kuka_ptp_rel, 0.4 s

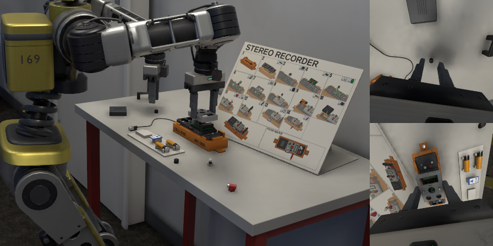R joints 100 5 -112 87 -78 70 -26, 422 32 89, 0 0 -100, -97 -24 0, 55. L joints 99 73 -118 119 -97 72 16, 357 314 53, 0 0 -100, 51 86 0, 33. Torso joints 391. Base. Camera -181 -1461 615, 32 89 -33, 94 -33 4

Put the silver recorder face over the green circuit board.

R: PTP_REL {A1 -0.56, A2 -0.75, A3 -0.26, A4 -0.66, A5 -0.27, A6 -0.19, A7 -0.07}
R: GRIP(46.1)
L: PTP_REL {A1 -0.03, A2 0.16, A3 -0.01, A4 -0.01, A5 -0.04, A6 -0.03, A7 -0.15}
